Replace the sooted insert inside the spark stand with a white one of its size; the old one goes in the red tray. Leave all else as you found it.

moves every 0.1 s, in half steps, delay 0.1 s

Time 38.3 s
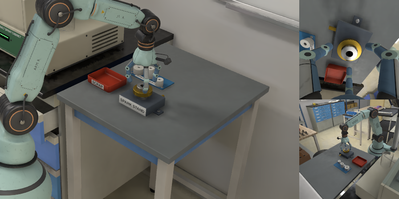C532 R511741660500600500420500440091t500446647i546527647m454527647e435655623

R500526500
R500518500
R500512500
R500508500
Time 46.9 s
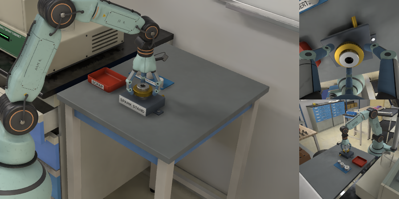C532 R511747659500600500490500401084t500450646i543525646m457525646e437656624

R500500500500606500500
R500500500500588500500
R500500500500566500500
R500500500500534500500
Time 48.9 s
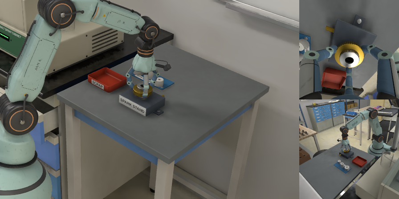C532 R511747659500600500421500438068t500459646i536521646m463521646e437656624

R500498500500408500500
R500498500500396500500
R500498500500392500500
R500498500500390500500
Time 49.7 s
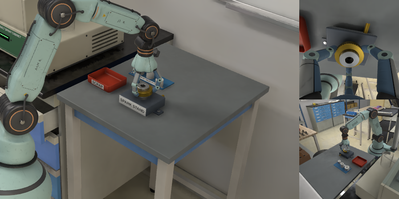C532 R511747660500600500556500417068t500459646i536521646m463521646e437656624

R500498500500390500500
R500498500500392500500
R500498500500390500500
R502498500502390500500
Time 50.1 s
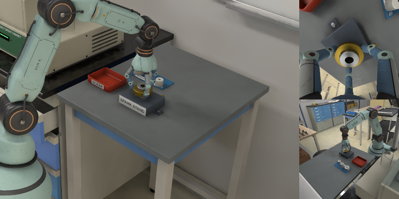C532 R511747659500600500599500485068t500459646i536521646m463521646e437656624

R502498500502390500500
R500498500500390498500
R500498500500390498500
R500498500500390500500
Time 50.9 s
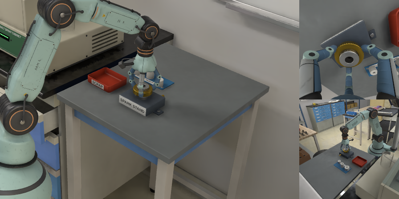C532 R511746659500600500516500599068t500459646i536520646m463520646e437656624

R500498500500390500500i478490494
R500498502500390500500
R500498502500390500500
R500498500500392500500
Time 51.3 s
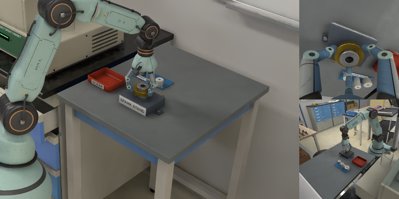C532 R511746659500600500430500571068t500459646i536521647m463520646e437656624

R500498500500392500500
R500498500500402500500
R500498500500422500500
R500498500500448500500
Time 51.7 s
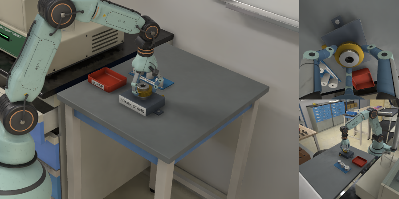C532 R511746659500600500400500501068t500459646i536521647m463521646e437656624

R498498500500478500500
hold
hold
Rt500512498i484491496m517492496
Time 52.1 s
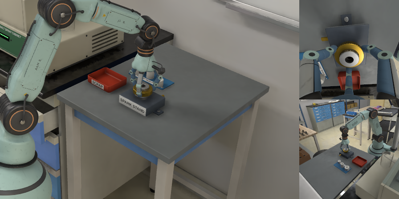C532 R511746659500600500403500477068t500459646i536521647m463520646e437656624

Rt500504499i494497499m506497499
Rt500499500i501501500m499500500
R500500500500506500500t500497500i502502500m497502500
R500500500500528500500t500496500i504503500m496503500
R500498500500554500500t500494500i506504500m495504500
R500498500500580500500i504503500m497502500
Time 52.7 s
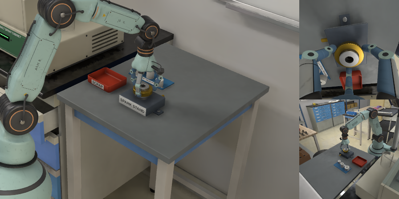C532 R511746659500600500401500486074t500455646i539522647m460522646e437656624

R500500500500600500500i502501500
R500500500500606500500
R500498500500608500500
R500498500500610500500
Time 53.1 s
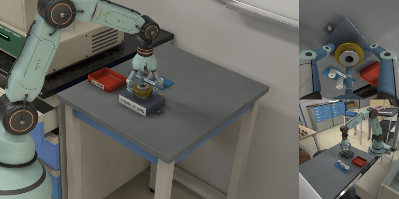C532 R511746659500600500410500544083t500451646i543525647m457524646e437656624

R500500500500610500500
R500500500500608500500
R500500500500608500500
R500500500502608500500
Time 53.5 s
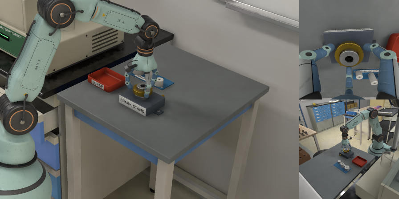C532 R511746659500600500483500598083t500451646i543525647m457524646e437656624

R500500500502608500500
R500498500500608500500
R500500502500608502500
R500500502500610502500
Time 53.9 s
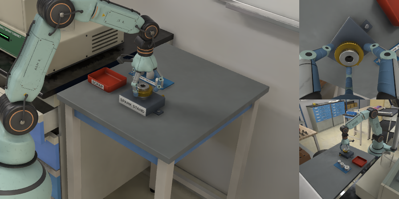C532 R511746659501600500560499580083t500451646i543525647m457524646e436656624

R500500500500610500500
R500500500500608500500
R500500500500608500500
R500500500500608500500
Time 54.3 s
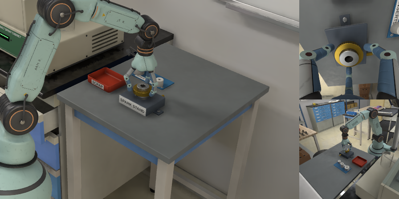C532 R511746660500600500600500509083t500451646i543525647m457524646e437656624

R500500500500610500500
R500500500500610500500
R500500500500610500500
R500500500500610500500
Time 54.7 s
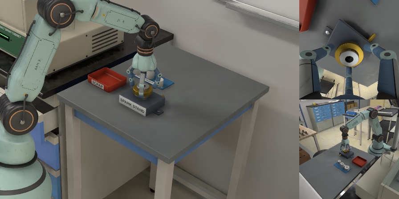C532 R511746660500600500581500441083t500451646i543525647m457524646e437656624

R500500500500610500500
R500500500500608500500
R500500500500610500500
R500500500500608500500
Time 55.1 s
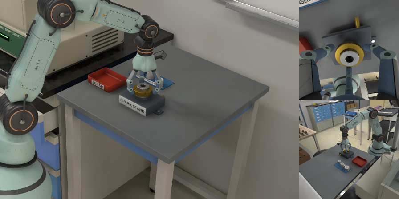C532 R511746660500600500500500400083t500451646i543525647m457524646e437656624

R500500500500606500500
R500500500500588500500
R500500500500564500500
R500500500500536500500
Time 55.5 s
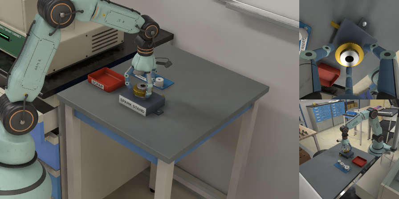C532 R511746660500600500431500428083t500451646i543525647m457524646e437656624

hold
hold
Rt500505500i496498500m505498500
hold
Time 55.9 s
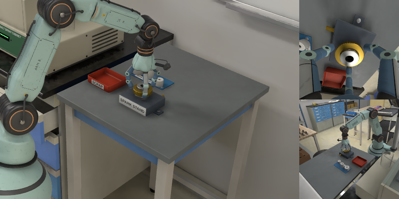C532 R511746660500600500420500440083t500451646i543525647m457524646e437656624

Rt500505500i496498500
Rt500505500i496497500m504498500
Rt500505500i496497500m504497500
Rt500501500i499500500m501500500
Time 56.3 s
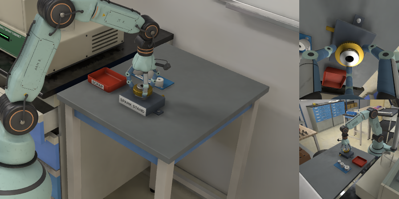C532 R511746660500600500420500439073t500456646i539523647m462522647e437656624

Rt500506499i492496498m508495498
Rt500512497i484491496m516491496
R500500500500496500500t500518496i478487493m522487493
R500498500500474500500t500517496
R500498500500446500500
R500498500498418500500
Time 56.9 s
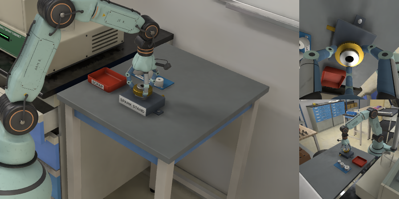C532 R511746660500600500423500436068t500459646i537521646m464521646e437656624

R500496500498400500500
R500496500500394500500
R500496500500390500500
R500496500500390500500
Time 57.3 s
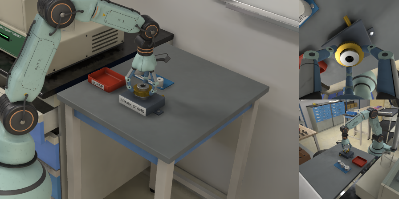C532 R511746660500600500487500401068t500459646i537521646m463521646e437656624

R500496500500390500500
R500496500500390500500
R500496500500392500500
R500496500500392500500
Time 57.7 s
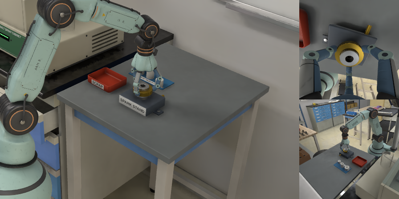C532 R511746659500600500565500424068t500459646i536521646m463521646e437656624

R500496500500390500500
R500496500500390498500
R500496500502390500500
R500496500500390500500
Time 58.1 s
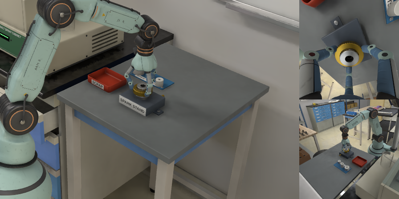C532 R511746659501600500600499496068t500459646i536521646m463521646e436655624

R500496502500392500500
R500496502500392500500
R500496500502392500500m522489494
R500496500502390500500
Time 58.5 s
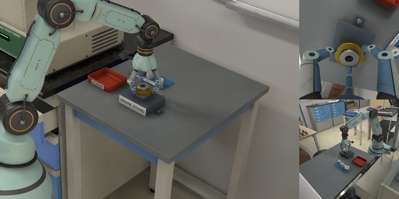C532 R511746659500600500571500571068t500459646i536521646m463521646e437656624

R500496502500392498500
R500496502500392498500
R500496502500390500500
R500496502500390500500
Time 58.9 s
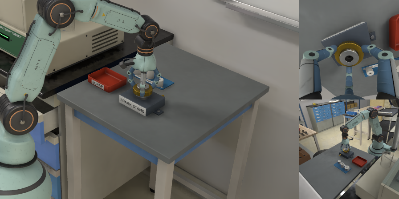C532 R511745659500600500496500600068t500458646i536521646m464521646e436656624

R500496500500392500500
R498496500500392500500
R500496500500390500500
R500496500500390500500
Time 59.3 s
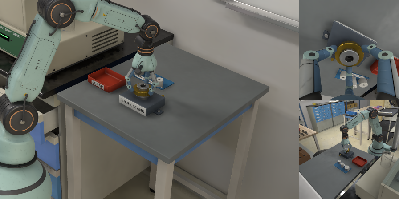C532 R511745659500600500430500572068t500459646i536521646m464521646e437656624

R498496500500394500500
R498496500500412500500
R500498500500434500500
R500498500500466500500
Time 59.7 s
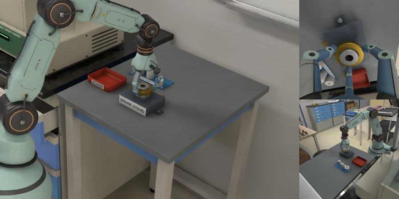C532 R511745659500600500400500493068t500459646i537521646m464521646e436656624

R500500500500488500500
hold
hold
R500488500
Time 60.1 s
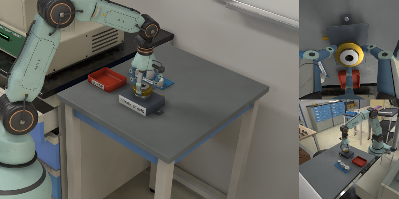C532 R511745660500600500403500477068t500459646i537521646m464521646e437656624

R500476500
R500468500
R501464496
R509470485500506502500
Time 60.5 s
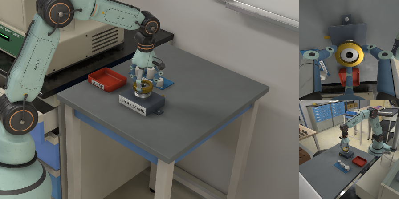C532 R511741660500600500403500477068t500459646i537521646m464521646e436655623

R520476471500514502500
R534488447500520500500
R544498427500524500500i480488494m521487494
R553508414500526500500
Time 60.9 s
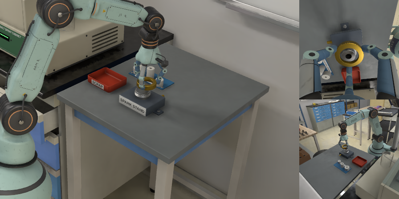C532 R515736653500600500401500486068t500459646i537521646m464521646e436655622

R555520415498526500500
R552536416498526500500
R549548422500526500500
R538562438500526498500
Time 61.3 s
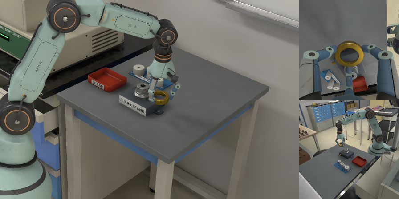C532 R527740634499600500400499506068t500459646i537521646m464521646e444658619

R527570454498524498500
R515564474498520500500
R506548491498516500500
R500532498498510500500
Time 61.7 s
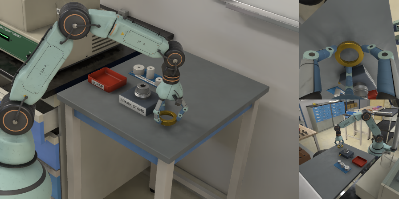C532 R533755624499600500403499524068t500459646i537521646m464521646e453662617

R500520500
R500510500
hold
hold
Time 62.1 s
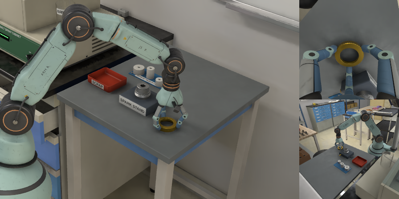C532 R533760623499600500404499529068t500459646i537521646m464521646e454663617

hold
Rt500513497i484492496m516491496
Rt500504499i495497499m506497499
Rt500499500i501500500m499500500
Rt500497500i503501500m497501500
Rt500495500i504502500m496502500
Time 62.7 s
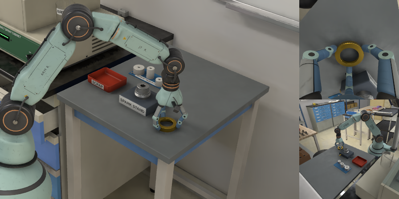C532 R533760623499600500404500528070t500457646i538521646m463522646e454663617

Rt500493500i505503500m494503500
Rt500495500i503502500m496502500
Rt500498500
hold
